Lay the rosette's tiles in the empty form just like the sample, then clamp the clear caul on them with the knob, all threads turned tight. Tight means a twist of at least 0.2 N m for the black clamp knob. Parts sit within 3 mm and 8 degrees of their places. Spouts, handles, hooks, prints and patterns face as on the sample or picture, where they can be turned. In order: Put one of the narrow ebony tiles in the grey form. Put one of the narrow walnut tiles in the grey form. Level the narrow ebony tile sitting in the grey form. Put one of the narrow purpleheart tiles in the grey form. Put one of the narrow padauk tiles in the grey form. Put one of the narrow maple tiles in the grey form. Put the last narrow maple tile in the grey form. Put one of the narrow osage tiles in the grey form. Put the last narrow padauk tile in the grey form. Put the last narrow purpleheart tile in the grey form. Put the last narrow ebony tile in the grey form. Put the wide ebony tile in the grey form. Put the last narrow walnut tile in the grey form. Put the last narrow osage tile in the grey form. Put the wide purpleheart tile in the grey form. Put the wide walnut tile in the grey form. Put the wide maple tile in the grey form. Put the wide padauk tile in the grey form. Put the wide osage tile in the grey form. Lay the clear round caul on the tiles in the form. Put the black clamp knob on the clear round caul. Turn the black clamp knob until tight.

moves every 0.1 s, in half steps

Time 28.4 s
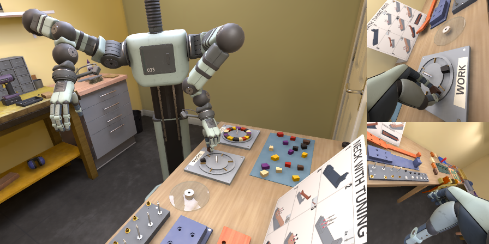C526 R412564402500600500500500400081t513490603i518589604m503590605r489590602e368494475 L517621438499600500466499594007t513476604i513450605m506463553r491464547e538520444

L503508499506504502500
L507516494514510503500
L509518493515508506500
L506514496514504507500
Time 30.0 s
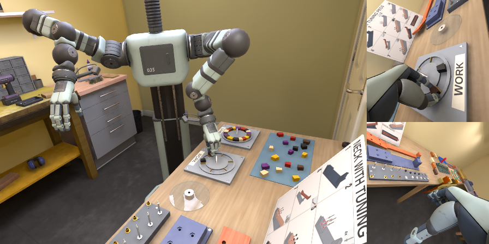C526 R412564402500600500500500400081t513490603i518589604m503590605r489590602e368494475 L518626436500600500470500595007t513476604i513450605m506462552r491464547e542525445

hold
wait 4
Lt501486495i502512496
Lt501493498i501506498
Lt500501500i500499500
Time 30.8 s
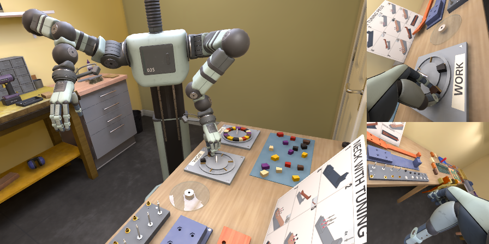C526 R412564402500600499500499400081t513490603i518589604m503590605r489590602e368494475 L518626436500600500470500595008t513476604i513450605m506462552r491464547e542525445

hold
Li500499500
Lt500501500i500499500
Li500498500
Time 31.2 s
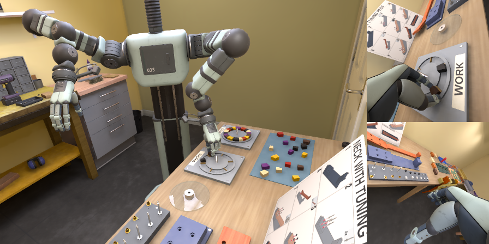C526 R412564402500600500500500400081t513490603i518589604m503590605r489590602e368494475 L518626436500600500470500595011t513478605i513449605m506462552r491464547e542525445

Lt500505500i499493500m500500501r500500501
Lt500506500i499490500m500501504r500501504
Lt500503500i499489500m500501505r500502505
Lt499500500i500491500m499500505r500502506
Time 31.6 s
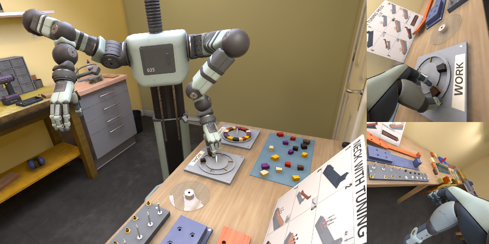C526 R412564402500600500500500400081t513490603i518589604m503590605r489590602e368494475 L518626436500600500470500595019t513483605i512439605m506463556r492466551e542525445

Lt500498500m499500505
Lm500500505r500500503
L499490502500496500500i500500501m500501504
L497476501498492499500e474478497
